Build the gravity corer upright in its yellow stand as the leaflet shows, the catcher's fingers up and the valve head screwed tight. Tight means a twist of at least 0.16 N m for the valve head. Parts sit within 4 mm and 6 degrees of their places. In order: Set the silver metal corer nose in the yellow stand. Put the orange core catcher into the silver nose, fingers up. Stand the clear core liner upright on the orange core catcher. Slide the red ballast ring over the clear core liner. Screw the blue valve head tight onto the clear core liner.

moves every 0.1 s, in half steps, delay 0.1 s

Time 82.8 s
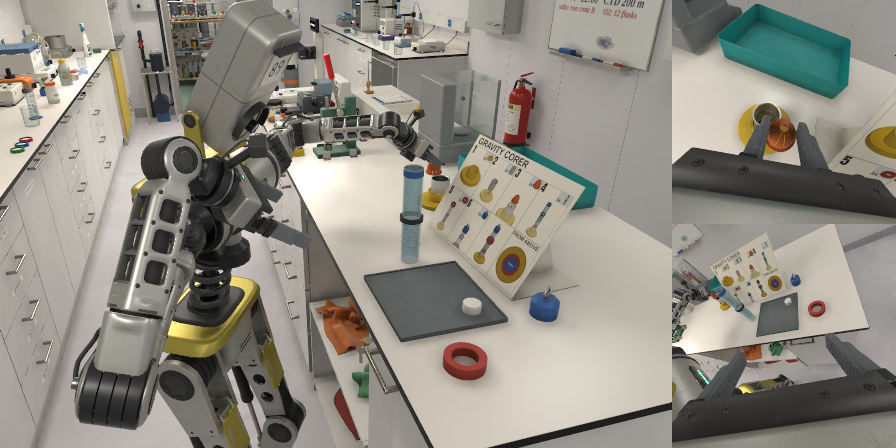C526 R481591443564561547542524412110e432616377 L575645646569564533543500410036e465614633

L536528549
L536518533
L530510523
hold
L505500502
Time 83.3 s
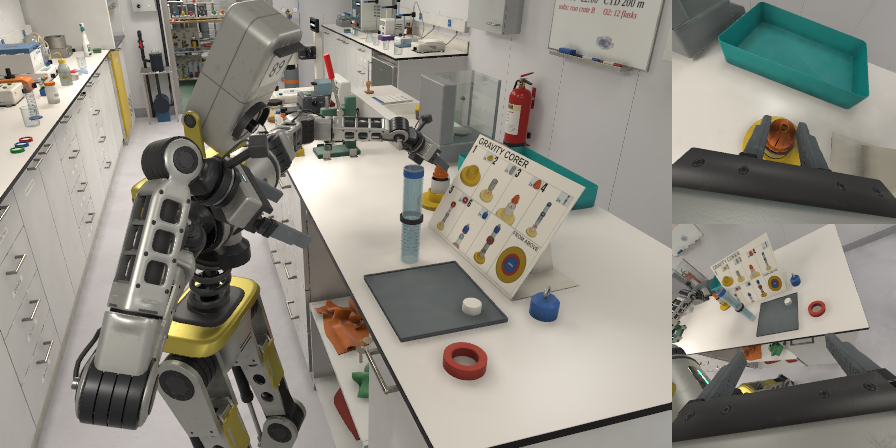C526 R482591443564561547542524412110e432616377 L582650655569564533543500410036e472610632

hold
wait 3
L497500499
L497502497
L499506498
L500510500
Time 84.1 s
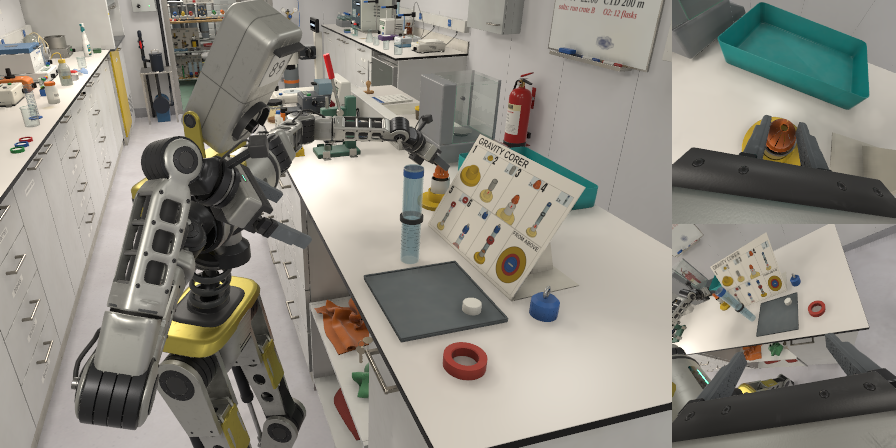C526 R481591443564561547542524412110e432616377 L582650654569564533543500410036e472610632

L500512500
L500512500
L500512500
L500512500
L500512500
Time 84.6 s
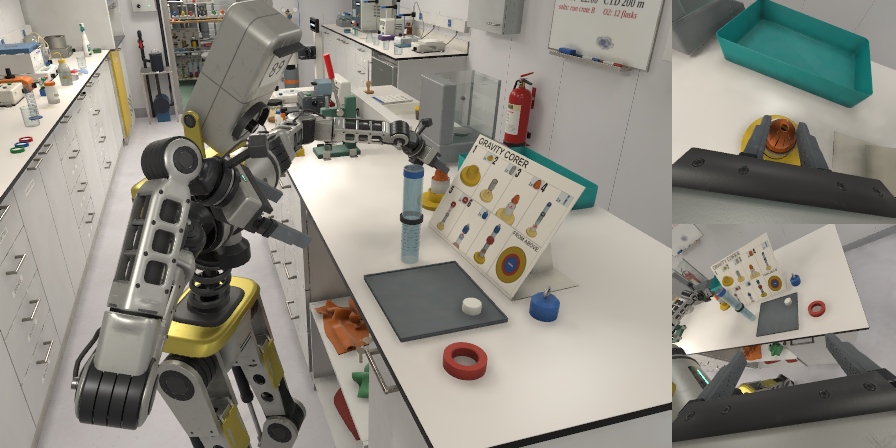C526 R481591443564561547542524412110e432616377 L582653654569564533543500410036e472610632

L500510500
L500510500
L500512500
L500512500
L500510500
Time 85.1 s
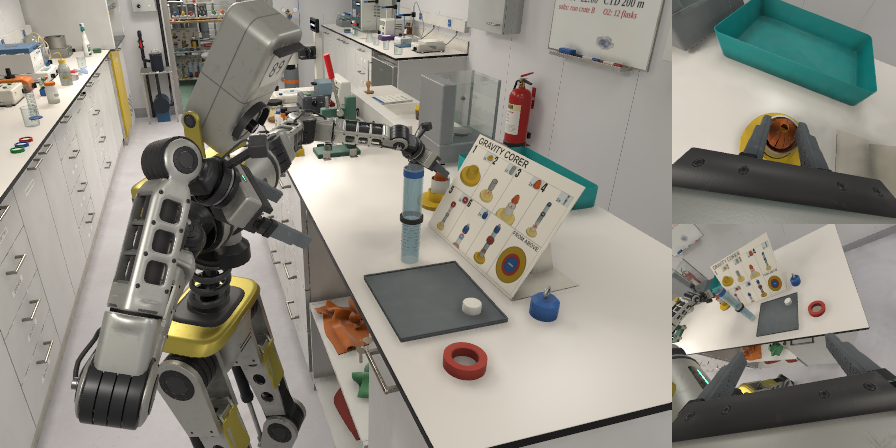C526 R481591443564561547542524412110e432616377 L582656654569564533543500410036e473610632

L500510500
L500508500
hold
hold
L500502500500500500518
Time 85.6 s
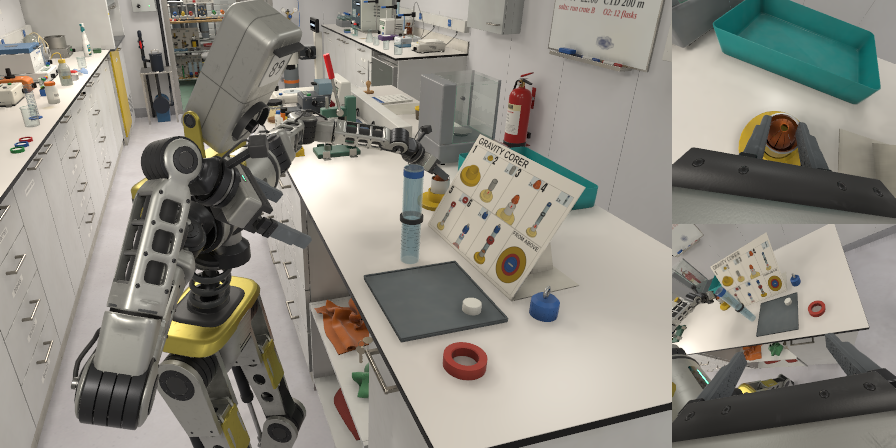C526 R481591443564561547542524412110e432616377 L582658654569564533543500410036e473610632

hold
hold
hold
L492492497
L477468490e472518504
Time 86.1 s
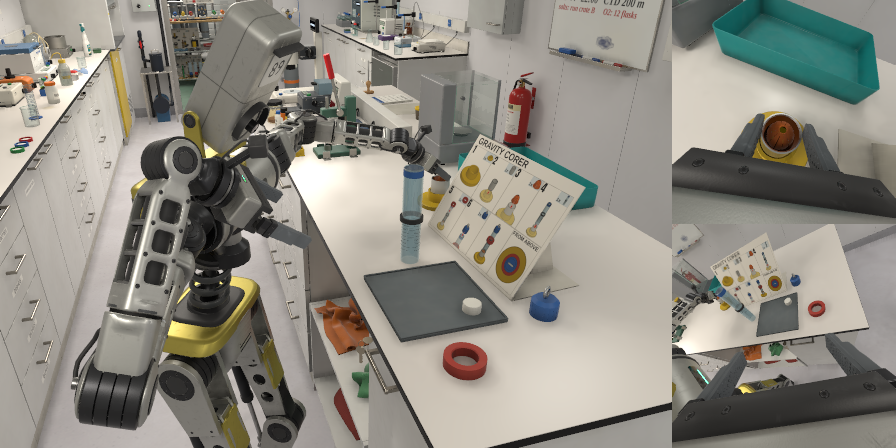C526 R481591443564561547542524412110e432616377 L582657654570564533543500410054e473610632

L467440474500498500500e464526505
L463422459500496500500
L466412449500494500500
L472410442500492500500
L475412439500492500500
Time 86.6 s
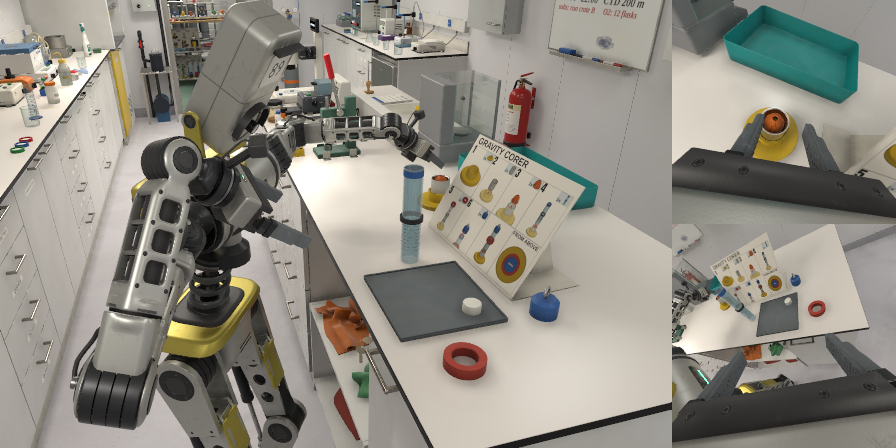C526 R481591443564561547542524412110e431616377 L573640645568564535546500411054e465614633

L476412436500492500500
L475412435500492500500
L475412435500490500500
L473414435501490502500
L472418432501490502500
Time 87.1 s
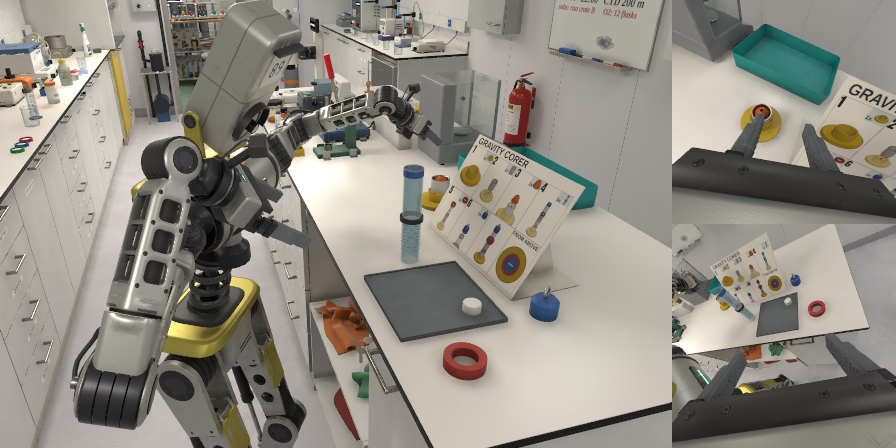C526 R481591443564561547542524412110e431616377 L567616628565564541553500415054e472610632

L472424425500490500500
L469430420500490500500
L465440413498490501500
L463452407498488501500
L468466416500490500500e547440471
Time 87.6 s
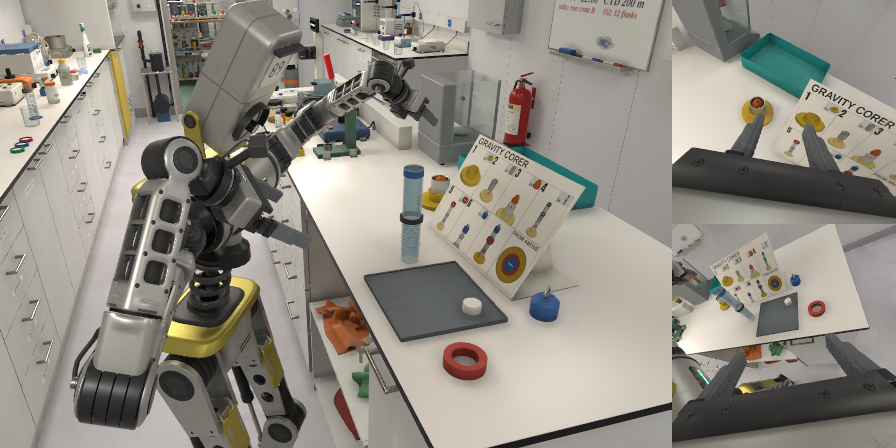C526 R481591443564561547542524412110e431616377 L558598607561564546560500420054e486599627

L478480436500492500500e521438481
L481488456500494500500e507444485
L483494461499494503500e503448486
L484494463499494503500e502446482
L480496452500494500500e503440475
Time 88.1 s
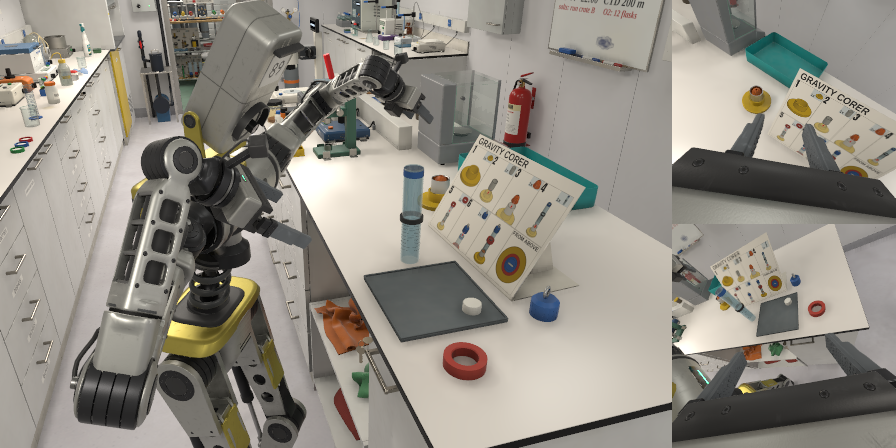C526 R481591443564561547542524412110e431616377 L553594592558564550566500425054e489584623

L470500428500490500500e512422459
L461508408500488500505e520410441
L459520402500488500500e528416427
L460536406500488500512e537432422
L465554413498488501500e542448418
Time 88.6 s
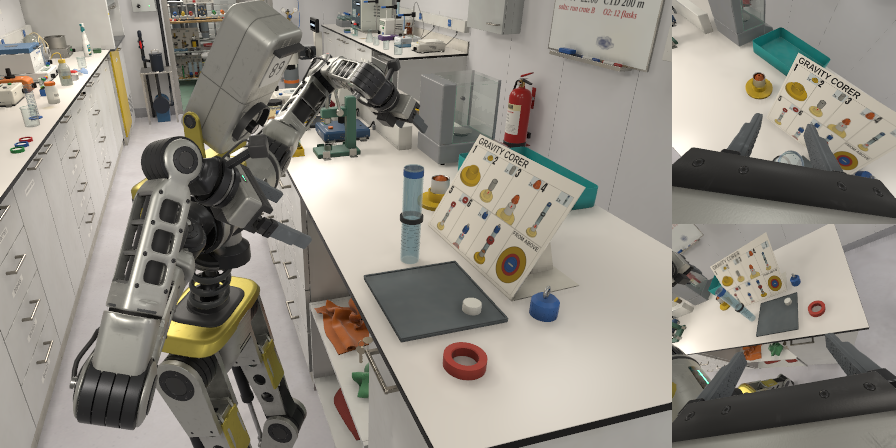C526 R481591443564561547542524412110e431616377 L544596571553563556573500431067e495563607

L468570422498490501513e539458417
L473584433499492503500e537466417
L478590447499494503510e531474420
L483590461498496501500e534490431
L488578475498496501505e535506446
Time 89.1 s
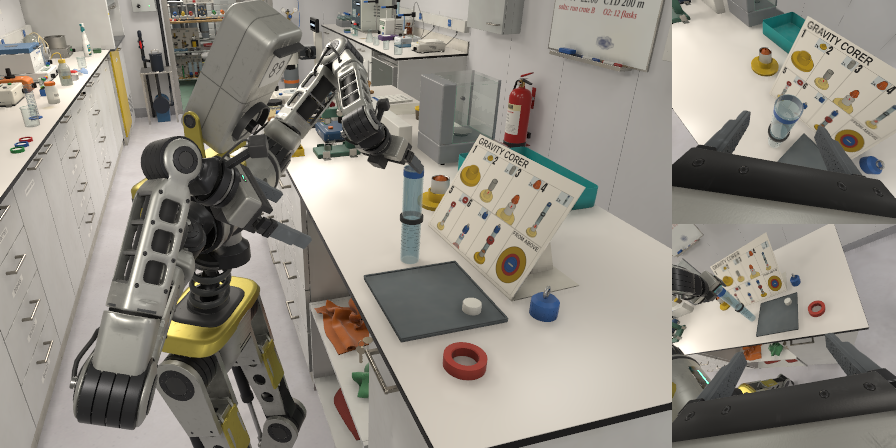C526 R481591443564561547542524412110e431616377 L537616553548563561578500438091e505555585

L494558483
L496536489
L498516494
hold
hold
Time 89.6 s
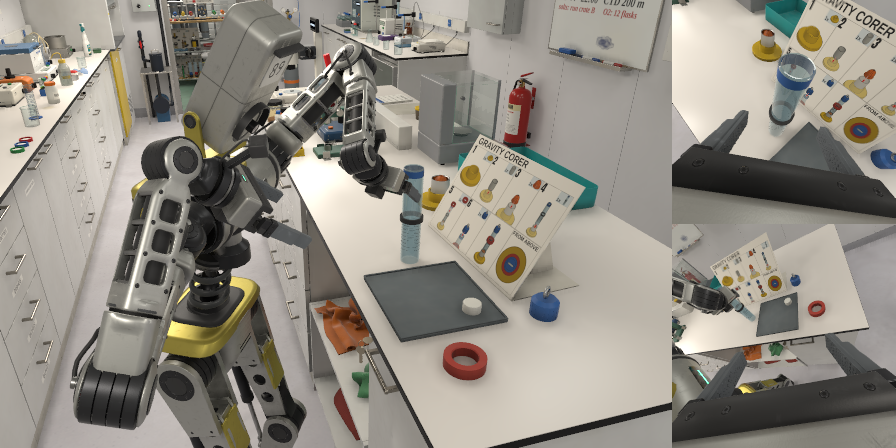C526 R481591443564561547542524412110e431616377 L535627550547564561579500439096e510557579

hold
hold
L513504517
L528510534
L537516548
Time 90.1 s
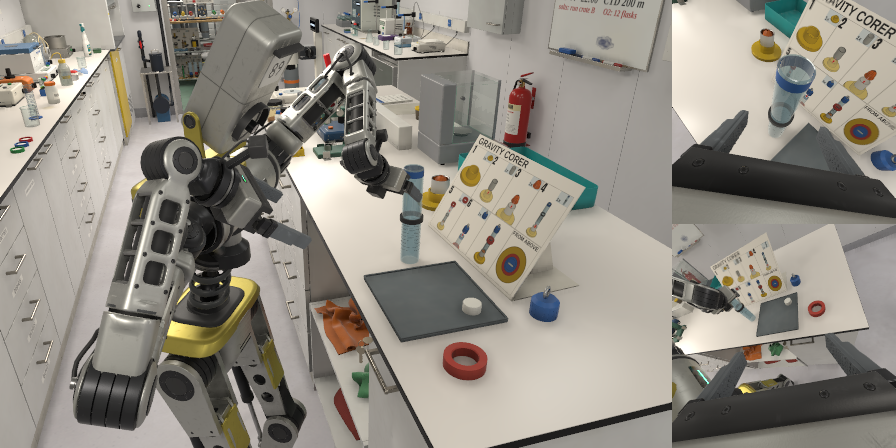C526 R481591443564561547542524412110e431616377 L538628553547564561579500439096e510559584

L541516551
L536514544
L528510534
L521508526
L516506520
